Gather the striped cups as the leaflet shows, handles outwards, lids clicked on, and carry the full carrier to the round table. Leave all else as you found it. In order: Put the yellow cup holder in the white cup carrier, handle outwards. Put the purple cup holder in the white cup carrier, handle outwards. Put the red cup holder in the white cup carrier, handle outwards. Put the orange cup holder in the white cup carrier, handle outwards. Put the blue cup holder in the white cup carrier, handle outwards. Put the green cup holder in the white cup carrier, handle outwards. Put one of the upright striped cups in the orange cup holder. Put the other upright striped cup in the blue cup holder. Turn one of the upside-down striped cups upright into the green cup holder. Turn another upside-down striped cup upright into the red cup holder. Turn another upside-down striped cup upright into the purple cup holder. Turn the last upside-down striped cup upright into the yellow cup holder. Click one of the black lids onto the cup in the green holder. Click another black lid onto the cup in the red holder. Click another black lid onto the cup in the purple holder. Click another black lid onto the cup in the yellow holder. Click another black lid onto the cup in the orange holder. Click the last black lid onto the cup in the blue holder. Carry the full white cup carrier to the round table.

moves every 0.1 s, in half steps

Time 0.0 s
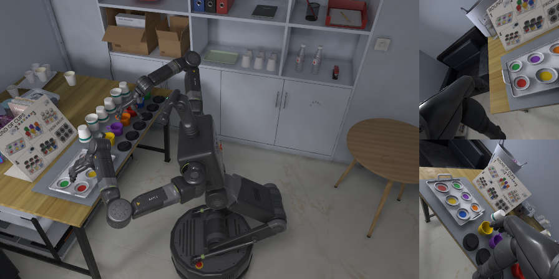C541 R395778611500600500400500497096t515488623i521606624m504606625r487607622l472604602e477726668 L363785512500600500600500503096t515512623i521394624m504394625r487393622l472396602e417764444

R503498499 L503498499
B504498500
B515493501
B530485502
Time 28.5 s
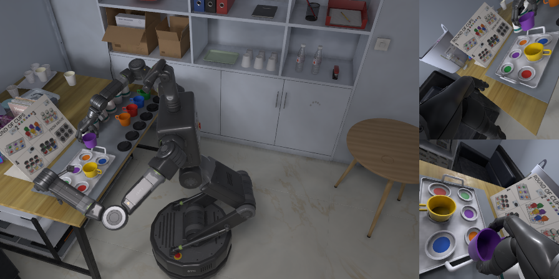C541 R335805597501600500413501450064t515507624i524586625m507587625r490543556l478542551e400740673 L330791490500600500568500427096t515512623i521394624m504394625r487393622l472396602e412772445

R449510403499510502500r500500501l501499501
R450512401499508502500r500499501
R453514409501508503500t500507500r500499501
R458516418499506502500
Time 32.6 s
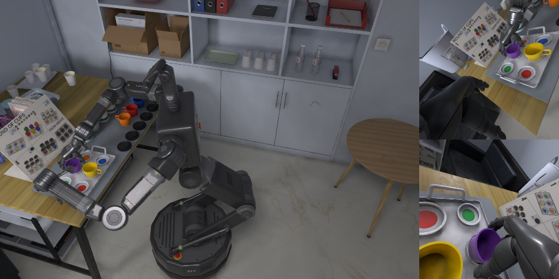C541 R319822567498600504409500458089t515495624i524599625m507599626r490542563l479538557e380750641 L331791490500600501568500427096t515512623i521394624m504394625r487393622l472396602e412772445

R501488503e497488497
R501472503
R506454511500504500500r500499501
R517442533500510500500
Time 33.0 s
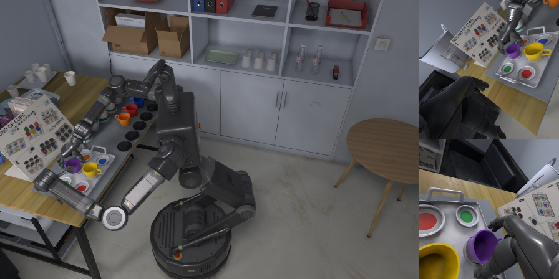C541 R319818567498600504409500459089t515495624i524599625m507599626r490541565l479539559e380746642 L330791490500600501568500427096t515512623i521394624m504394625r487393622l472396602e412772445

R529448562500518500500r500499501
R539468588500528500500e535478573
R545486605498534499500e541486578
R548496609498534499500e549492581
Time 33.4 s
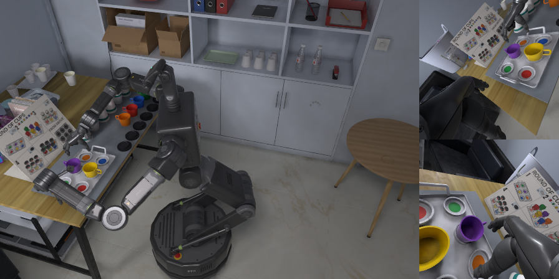C541 R326810583498600504403499475089t515495624i524599625m507599626r490540566l479539559e387742656 L331791490500600501568501427096t515512623i521394624m504394625r487393622l472396602e412772445

R549500611499534497500e551498575
R550500609501536498500
R550498609501536498500
R550498609498536499500
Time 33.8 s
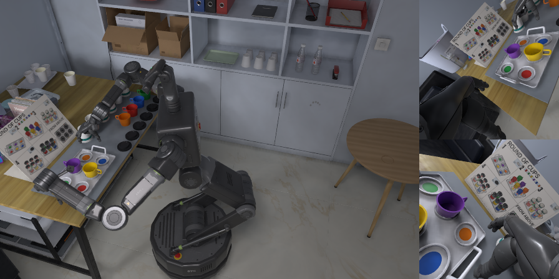C541 R335810602499600504400499497089t515495624i524599625m507599626r490540566l479539559e398742671 L331791490500600501568500427096t515512623i521394624m504394625r487393622l472396602e412772445

R548500609498534499500e571502564
R550500609501534498500e570500555
R549498607501534498500
R550498609500536500500
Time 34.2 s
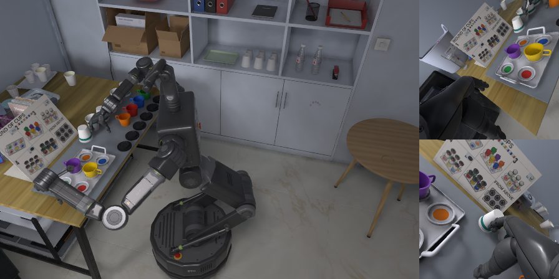C541 R346810627500600503403500524089t515495624i524599625m507599626r490540566l479539559e414743684 L331791490500600501568500427096t515512623i521394624m504394625r487393622l472396602e412772445

R548498609500536500500
R549498607500536500500
R550498605498534499500
R550498609498536499500
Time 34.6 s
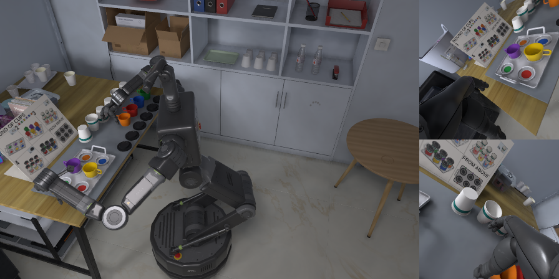C541 R355810649500600501412500547089t515495624i524599625m507599626r490540566l479539559e431745692 L331791490500600500568500427096t515512623i521394624m504394625r487393622l472396602e412772445

R549498607500536500500
R549498607500534500500
R549498607500534500500
R549498607500534500500
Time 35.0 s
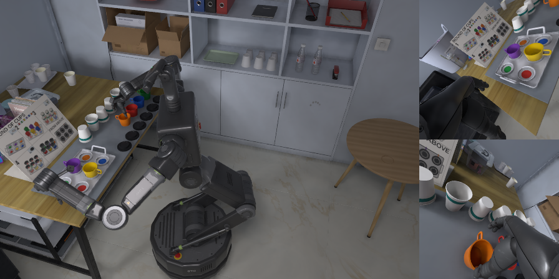C541 R365810671501600500426500567089t515495624i524599625m507599626r490540566l479539559e449747696 L330791490500600500568500427096t515512623i521394624m504394625r487393622l472396602e412772445

R546498599500532500500e568510502
R542498591500530500500e559510503
R535496573502526501500e545510501
R524496551502518501500e530504500
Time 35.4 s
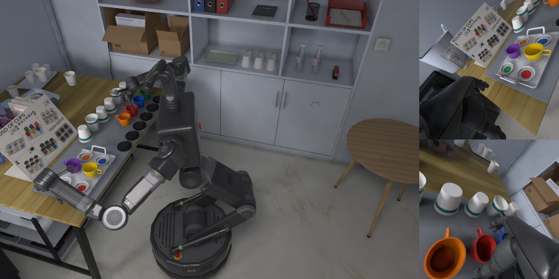C541 R373810690500600500442500581089t515495624i524599625m507599626r490540566l479539559e462749697 L331791490500600500568500427096t515512623i521394624m504394625r487393622l472396602e411773445

R516498530500510500500e517502501
R507498514500504500500e508500501
Re501500503
hold
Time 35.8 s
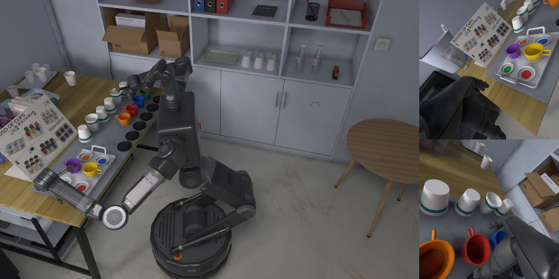C541 R375810694500600500446500584089t515495624i524599625m507599626r490540566l479539559e464749696 L331790490500600500568500427096t515512623i521394624m504394625r487393622l472396602e411772445

hold
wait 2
R502498496
R500498496
hold
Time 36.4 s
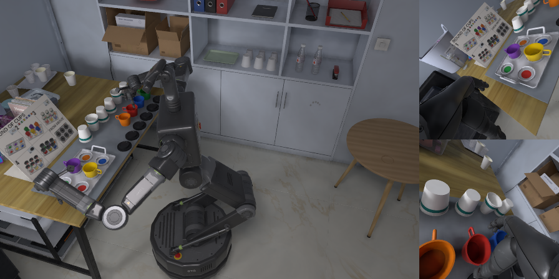C541 R375810694500600500445500584089t515495624i524599625m507599626r490540566l479539559e464749696 L331791490500600500568500427096t515512623i521394624m504394625r487393622l472396602e411772445

hold
hold
R501510498
R501526498
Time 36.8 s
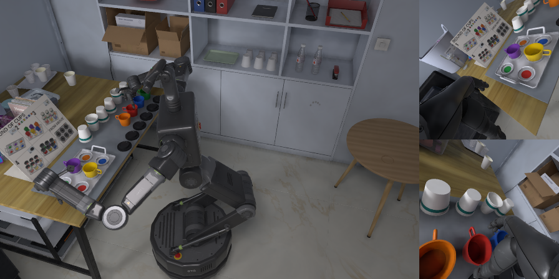C541 R375812693500600500445500584089t515495624i524599625m507599626r490540566l479539559e463749696 L331791490500600500568500427096t515512623i521394624m504394625r487393622l472396602e411772445

R503542499500502500500
R503550499
R503546499
R501532498
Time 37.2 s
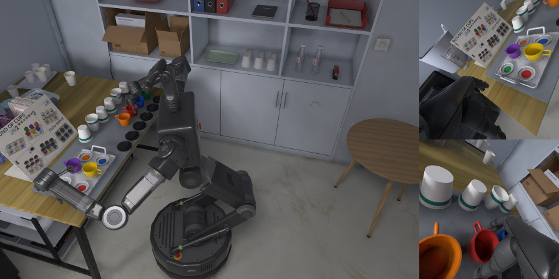C541 R375821693500600500446500584089t515495624i524599625m507599626r490540566l479539559e461748697 L331791490500600500568500427096t515512623i521394624m504394625r487393622l472396602e411772445

R501516498
hold
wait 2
Rt500506500i500494500m500495500
Rt500511500i500488500m500489500
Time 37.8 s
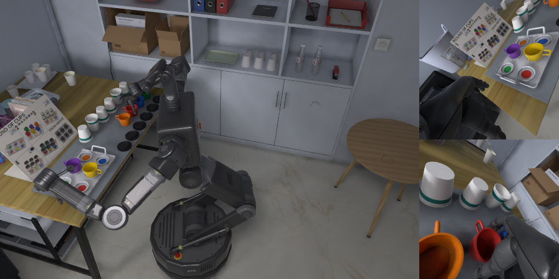C541 R375823693500600500446500584086t515496624i524597625m507598626r490540566l479539559e460748697 L331791490500600500568500427096t515512623i521394624m504394625r487393622l472396602e411772445

Rt500512500i500489500m500488500
Rt500505500i500498500m500498499
Rt500517499i499493500m499493499r500500498l500500498
Rt501529497i499487500m499487498r500500497
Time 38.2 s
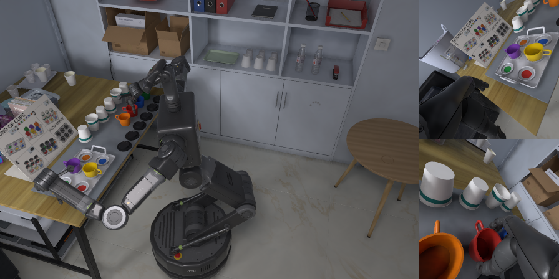C541 R375823693500600500446500584067t515507624i524588625m506589625r490540565l479539559e460748697 L331791490500600500568500427096t515512623i521394624m504394625r487393622l472396602e411772445

R501488498t502531496i499484499m499484498r500500497l501500497
R501472498t502528496i499482499m500483498r500500497
R501448498t501521497i500487499m500487498r500500497l501501498
R500424494500498500500t501515499i500491500m500491499r500500497l501501498
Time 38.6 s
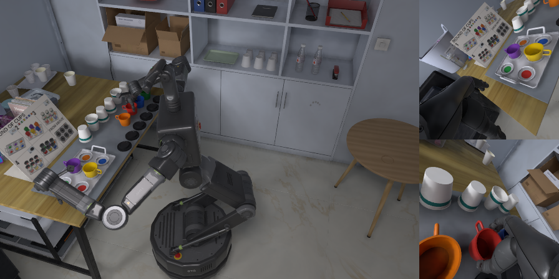C541 R375820693500600500446500584062t515509625i523586625m506587625r490540562l479539556e461748697 L331791490500600500568500427096t515512623i521394624m504394625r487393622l472396602e411772445

R495416474500486500500t500511500i500494500m500494500r500500497l500500498e517506501
R487426443500468500500t500508500i500496500m500496500l500500498e506506500
R479450414500454500500t500506500i500497500m500497500r500501498l500500498e493502501
R476474401500448500500t500505500i500498500m500498500l500501499e481496499
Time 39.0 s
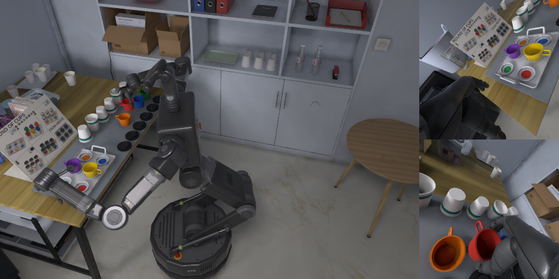C541 R373804684500600500431500573064t515507625i524586625m506587625r490540558l479540553e463749697 L331790490500600500568500427096t515512623i521394624m504394625r487393622l472396602e411772445

R477490399500446500500t500507500i499497500m500497500r499502500e473496502
R477496399500444500500t500509500i499496500m500495499r499502500
R477498399500444500500t501512499i499494500m500494499r499501499l500501499
R477498398500444500500t501514499i500493500m500493499r500501498
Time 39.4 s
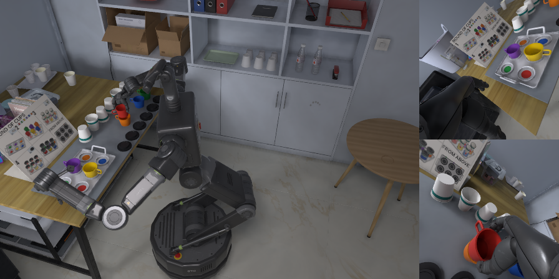C541 R368803663500600501409500541064t515507625i523586625m506587625r490542558l478541552e456748697 L331791490500600500568500427096t515512623i521394624m504394625r487393622l472396602e411772445

R477496399497446501500t501513499
R477496398497444501500t500511500i500494500m500495500
R477498399500446500500t500508500i500495500m500496500
R477498399500446500500t500506500i500497500m500497500
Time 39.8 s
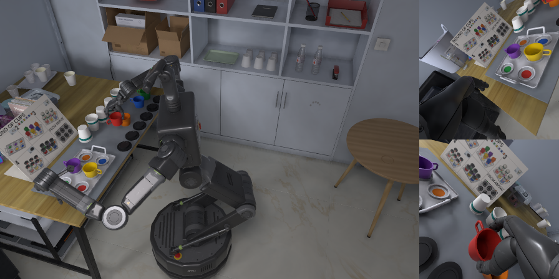C541 R363803645500600500400500508064t515507624i524586625m506587625r490543556l478542551e445746696 L331791490500600500568500427096t515512623i521394624m504394625r487393622l472396602e411772445

R476496401499446502500t500506500r500500501l500500501e430484486
R478496402497446501500r500499502l501499501
R477494399497446501500t500507500
R479498400498446499500t500508500i499496500m500496499
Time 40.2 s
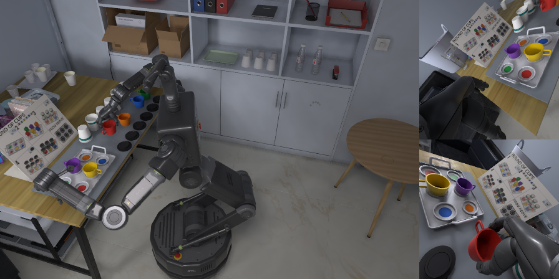C541 R358803623500600500406500466065t515507624i524586625m507587626r490542558l479541552e430743692 L330791490500600500568500427096t515512623i521394624m504394625r487393622l472396602e412772445

R477496399500444500500t500509500r500500499
R479496400500446500500r500501499e419484460
R479496400499446502500l500501499e419484451
R478496402499446502500r500501499e418488442
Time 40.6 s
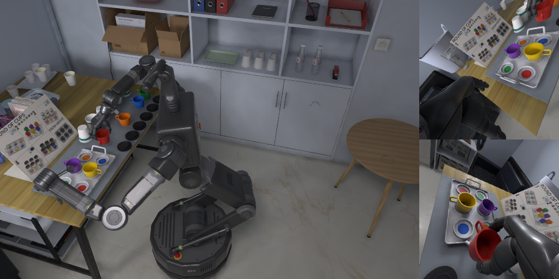C541 R353803605501600501423501437065t515507624i523586625m507587625r490542557l479541552e413741683 L330791490500600500568500427096t515512623i521394624m504394625r487393622l472396602e411772445

R477496399499446502500e418496436
R479498400498446499500e421500430
R479498400498446499500
R478496402499446502500
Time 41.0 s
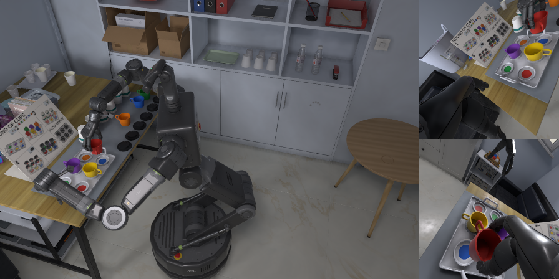C541 R348803582501600500456501410065t515507624i523586625m507587625r490543557l478542552e397740669 L330791490500600500568500427096t515512623i521394624m504394625r487393622l472396602e412772445

R479498400499444502500
R478496402499444502500
R478496402499444502500e440526393
R476496401499446502500e447524383
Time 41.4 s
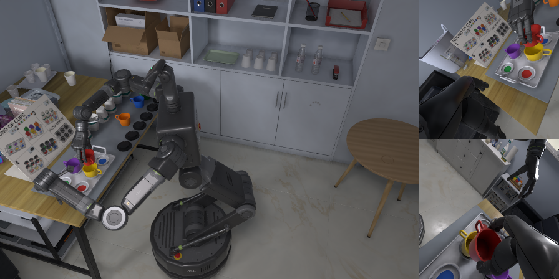C541 R343802561500600500494500400065t515507624i523586625m507587625r490543557l478542552e384745650 L330791490500600500568500427096t515512623i521394624m504394625r487393622l472396602e412772445

R478498402499446502500e455524373
R478500402499446502500e463526359
R478508411499450502500e476524358
R483522426499458502500e488526367
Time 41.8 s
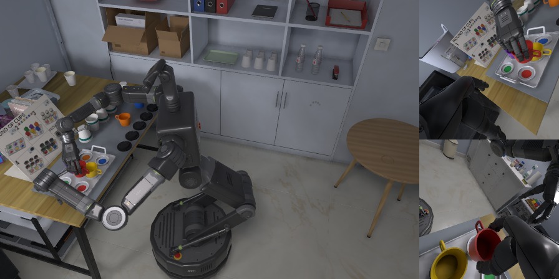C541 R338803541500600500531500405065t515507624i523586625m507587625r490543557l478542552e376750623 L330791490500600500568500427096t515512623i521394624m504394625r487393622l472396602e412772445

R490534450499472502500e497526402
R497536477499486502500e501524444
R499528497e502516479
hold
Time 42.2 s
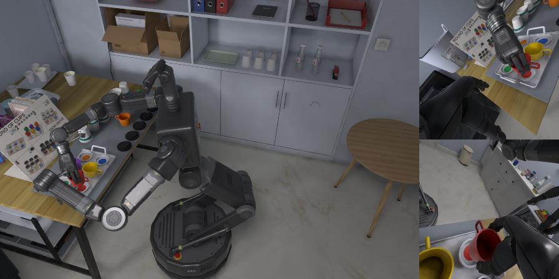C541 R337810534500600500544500410065t515507624i523586625m507587625r490543557l478542552e376755610 L330791490500600501568500427096t515512623i521394624m504394625r487393622l472396602e412772445

hold
R501498503500500500500
hold
hold
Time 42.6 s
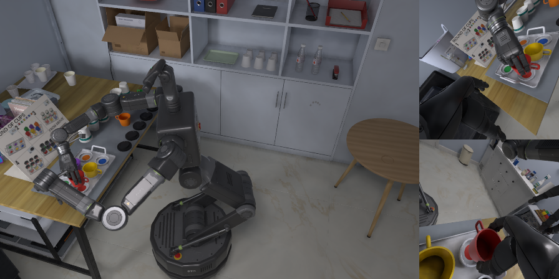C541 R336811534500600500544500410065t515507624i523586625m507587625r490543557l478542552e376755609 L331791490500600501568500427096t515512623i521394624m504394625r487393622l472396602e412772445

hold
hold
R502496505
R504496506
R502496505
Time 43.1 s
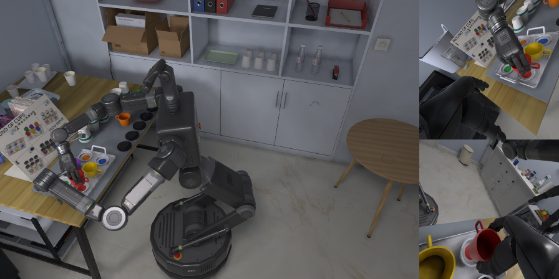C541 R337811535500600500544500410065t515507624i523586625m507587625r490543557l478542552e376755610 L331791490500600501568500427096t515512623i521394624m504394625r487393622l472396602e412772445

hold
hold
R504514502501500498500
R505532504
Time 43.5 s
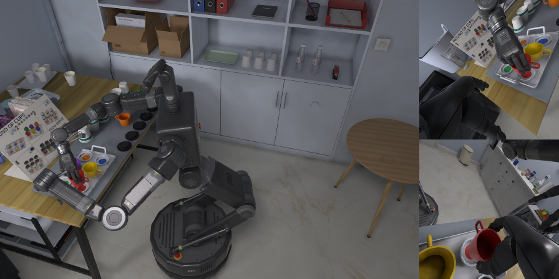C541 R336811535500600500544500410065t515507624i523586625m507587625r490543557l478542552e376755610 L331791490500600501568500427096t515512623i521394624m504394625r487393622l472396602e412772445

R505542504501500498500
R503536503
R504532502
R503528503
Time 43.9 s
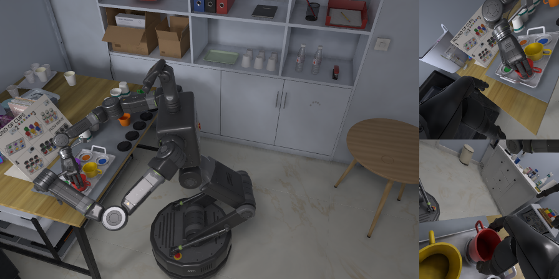C541 R337820535501600500543500410065t515507624i523586625m507587625r490543557l478542552e377760608 L330791490500600501568500427096t515512623i521394624m504394625r487393622l472396602e412772445

R502516501
hold
R502498501
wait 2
Rt501505500i500498500m500498500
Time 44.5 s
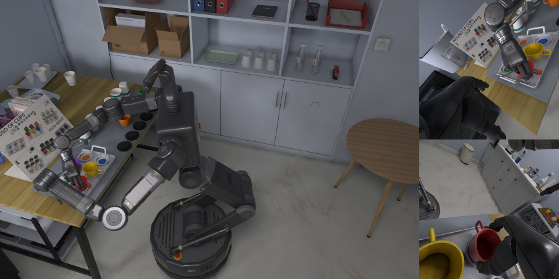C541 R337822535501600500544500410065t515507624i523586625m507587625r490543557l478542552e377762608 L331791490500600501568500427096t515512623i521394624m504394625r487393622l472396602e412772445

Rt500501500i500499500m500499500
Rt500499500i500501500m500501500
Rt500498500i500502500m500502500
Rt500498500i500503500m500503500
